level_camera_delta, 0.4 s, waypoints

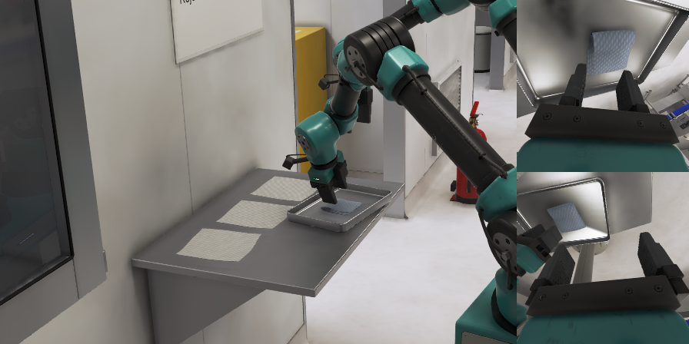R 220 573 2028, 0 100 0, 57 0 82, 94. L 152 708 1888, 24 91 35, 53 -42 73, 46. Camera 773, -2 32 95, 100 5 0

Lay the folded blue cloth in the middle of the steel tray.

R500500500 L491406487499500501500
